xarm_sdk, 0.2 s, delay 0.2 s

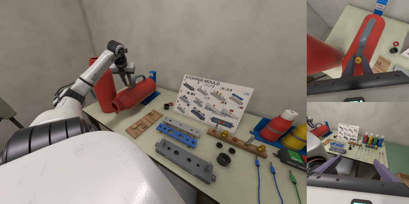R 164 -332 458, 71 46 -53, 52 -85 -4, 128. L 364 699 243, 27 35 -90, 80 -60 0, 25. Base. Head 54 35. Camera 122 71 546, 48 66 -57, 81 -59 0
right.set_servo_cartesian([164.5, -331.7, 458.2, -175.5, -57.8, 27.6])
right.set_gripper_position(850)
left.set_servo_cartesian([364.5, 699.5, 242.5, 179.8, -26.3, 53.2])
left.set_gripper_position(165)
base.move(0.0, 0.0, 0.0)
head.move(54.1, 35.0)

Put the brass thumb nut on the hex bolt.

right.set_servo_cartesian([164.7, -332.0, 458.0, -175.5, -57.8, 27.6])
left.set_servo_cartesian([364.2, 700.0, 239.9, 180.0, -26.4, 53.3])
left.set_gripper_position(0)
base.move(-0.1, -0.1, 0.0)
head.move(53.9, 35.0)
